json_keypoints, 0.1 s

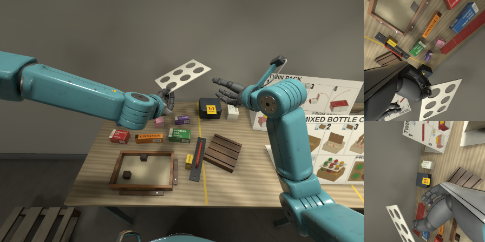R 539 -126 349, 73 68 -8, 28 -40 -87, 56, tips 15 11 125, 24 82 125, 6 82 125. L 548 47 322, 97 -23 6, 0 25 97, 0, tips 15 -38 124, 23 -52 125, 6 -52 125. Base. Head 0 48. Camera 112 0 649, 67 0 -74, 0 -100 0
{"right": {"points": [451.2, -207.6, 359.0, 528.0, -110.6, 382.3, 549.3, -141.1, 316.4], "thumb": [14.9, 11.4, 124.5], "index": [24.0, 81.9, 125.5], "middle": [6.1, 82.4, 125.1]}, "left": {"points": [431.1, 74.5, 314.9, 547.6, 49.2, 331.6, 547.6, 44.3, 312.3], "thumb": [14.8, -38.3, 123.7], "index": [23.1, -52.2, 124.9], "middle": [6.1, -51.7, 124.8]}, "base": [0.0, 0.0, 0.000], "head": [-0.001, 0.832]}

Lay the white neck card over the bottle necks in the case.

{"right": {"points": [448.4, -219.9, 359.5, 513.5, -113.2, 374.3, 541.6, -149.0, 313.4], "thumb": [15.0, 11.2, 124.5], "index": [24.0, 82.0, 125.5], "middle": [6.1, 82.5, 125.1]}, "left": {"points": [436.7, 89.0, 325.3, 551.3, 55.1, 340.2, 551.2, 52.1, 320.4], "thumb": [15.2, -48.3, 120.1], "index": [22.1, -47.9, 123.2], "middle": [5.4, -47.0, 123.0]}, "head": [-0.002, 0.832]}
